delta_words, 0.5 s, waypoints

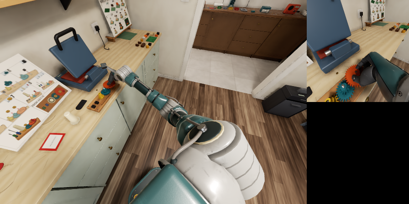R -306 509 559, -64 76 -7, -13 -2 99, 11, tips 16 28 125, 15 62 126, 7 45 63, -10 43 56, -22 42 51. Base. Camera 574, 0 80 60, 100 0 0

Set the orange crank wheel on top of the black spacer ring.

R down 14 tipaway 0 close 11t500511497i502489497m500500500r500500500l500500500 B500500500
